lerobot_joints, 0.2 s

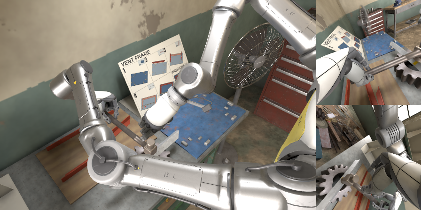R joints 121 29 -114 124 32 -32 68, 494 165 259, 43 -3 -90, 7 100 0, 32, tips 13 18 134, 16 84 136, 6 47 80, -11 43 71. L joints 68 34 -41 60 103 -96 -51, 703 151 177, -25 2 -97, 6 100 0, 6, tips 16 -35 134, 17 -65 135, 7 -48 67, -11 -47 60. Torso joints 780. Base. Camera 177 543 834, 44 -58 -68, -79 -61 0
{"right_j1.pos": 120.8, "right_j2.pos": 29.1, "right_j3.pos": -113.8, "right_j4.pos": 123.5, "right_j5.pos": 31.9, "right_j6.pos": -31.9, "right_j7.pos": 68.4, "right_grip.pos": 30, "right_thumb_x.pos": 13.2, "right_thumb_y.pos": 17.7, "right_thumb_z.pos": 134.1, "right_index_x.pos": 16.5, "right_index_y.pos": 84.0, "right_index_z.pos": 135.5, "right_middle_x.pos": 6.3, "right_middle_y.pos": 46.9, "right_middle_z.pos": 80.3, "right_ring_x.pos": -10.8, "right_ring_y.pos": 43.1, "right_ring_z.pos": 70.9, "left_j1.pos": 68.2, "left_j2.pos": 33.8, "left_j3.pos": -40.5, "left_j4.pos": 60.5, "left_j5.pos": 102.5, "left_j6.pos": -95.6, "left_j7.pos": -51.1, "left_grip.pos": 5, "left_thumb_x.pos": 16.0, "left_thumb_y.pos": -34.9, "left_thumb_z.pos": 133.9, "left_index_x.pos": 16.8, "left_index_y.pos": -65.2, "left_index_z.pos": 135.1, "left_middle_x.pos": 6.8, "left_middle_y.pos": -48.3, "left_middle_z.pos": 67.4, "left_ring_x.pos": -11.1, "left_ring_y.pos": -47.0, "left_ring_z.pos": 60.2, "t1.pos": 780.3, "forward.pos": 0.0, "left.pos": 0.0, "turn_left.pos": 0.0}

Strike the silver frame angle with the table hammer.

{"right_j1.pos": 117.0, "right_j2.pos": 28.0, "right_j3.pos": -113.6, "right_j4.pos": 123.2, "right_j5.pos": 28.9, "right_j6.pos": -34.2, "right_j7.pos": 68.7, "right_grip.pos": 31, "right_thumb_x.pos": 12.8, "right_thumb_y.pos": 17.9, "right_thumb_z.pos": 134.1, "right_index_x.pos": 16.4, "right_index_y.pos": 83.7, "right_index_z.pos": 135.5, "right_middle_x.pos": 6.3, "right_middle_y.pos": 47.0, "right_middle_z.pos": 79.7, "right_ring_x.pos": -10.8, "right_ring_y.pos": 43.1, "right_ring_z.pos": 71.0, "left_j1.pos": 68.1, "left_j2.pos": 34.0, "left_j3.pos": -40.5, "left_j4.pos": 61.0, "left_j5.pos": 102.6, "left_j6.pos": -95.6, "left_j7.pos": -50.7, "left_grip.pos": 0, "left_thumb_x.pos": 20.0, "left_thumb_y.pos": -73.9, "left_thumb_z.pos": 114.9, "left_index_x.pos": 24.7, "left_index_y.pos": -27.6, "left_index_z.pos": 114.3, "left_middle_x.pos": 6.7, "left_middle_y.pos": -48.3, "left_middle_z.pos": 67.3, "left_ring_x.pos": -11.1, "left_ring_y.pos": -47.0, "left_ring_z.pos": 60.2, "t1.pos": 780.6, "forward.pos": 0.0, "left.pos": 0.0, "turn_left.pos": 0.0}
